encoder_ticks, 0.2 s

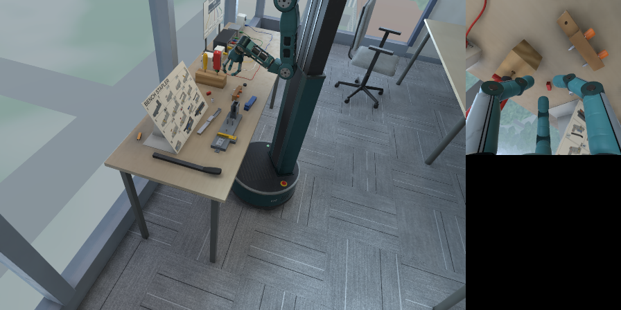R joints 34 -18 132 -36 -83 -109, 274 -202 143, 27 -14 -95, 26 96 -7, 34, tips 0 -25 152, 22 13 153, -22 13 153. Torso joints 763. Base. Camera 635 1296 1024, -19 -66 -72, -98 21 7
2434,1842,3555,1640,1102,812,34,0,-25,152,22,13,153,-22,13,153,763,0,0,2048

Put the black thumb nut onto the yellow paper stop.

2560,1838,3510,1674,1155,716,34,0,-25,152,23,13,152,-22,13,152,763,0,0,2048
